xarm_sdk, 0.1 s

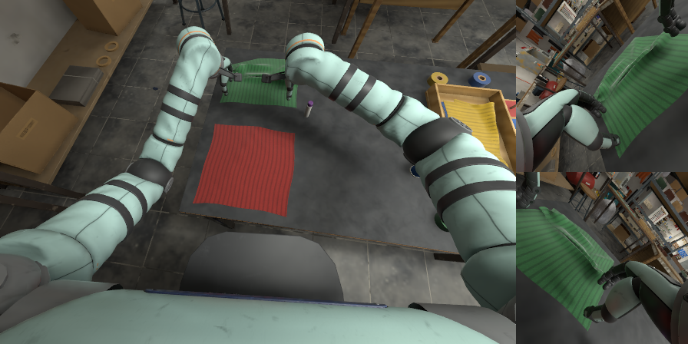R 636 -63 41, 0 0 -100, 100 -7 0, 43, tips 13 12 104, 18 68 105, 3 68 105. L 646 130 40, 0 0 -100, -100 7 0, 43, tips 13 -12 105, 18 -67 105, 4 -68 105. Base. Camera 190 4 494, 35 3 -94, 5 -100 -1
right.set_servo_cartesian([636.3, -63.1, 40.9, 179.9, 0.3, 85.9])
right.set_gripper_position(458)
right.move_thumb(12.9, 11.7, 104.4)
right.move_index(18.1, 67.8, 105.2)
right.move_middle(3.3, 67.8, 105.4)
left.set_servo_cartesian([646.1, 129.9, 40.4, 179.9, 0.0, -94.2])
left.set_gripper_position(452)
left.move_thumb(12.8, -12.1, 104.5)
left.move_index(17.5, -67.3, 105.3)
left.move_middle(3.5, -67.8, 105.5)
base.move(0.0, 0.0, 0.0)

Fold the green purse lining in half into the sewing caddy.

right.set_servo_cartesian([641.7, -66.9, 35.0, 179.9, 0.3, 86.4])
right.set_gripper_position(552)
right.move_thumb(12.9, 6.8, 104.3)
right.move_index(18.1, 71.8, 105.1)
right.move_middle(3.3, 71.7, 105.3)
left.set_servo_cartesian([652.3, 129.2, 35.6, 179.9, 0.0, -94.0])
left.set_gripper_position(556)
left.move_thumb(12.8, -6.3, 104.4)
left.move_index(17.5, -71.7, 105.2)
left.move_middle(3.5, -72.5, 105.4)
base.move(0.1, 0.0, 0.0)
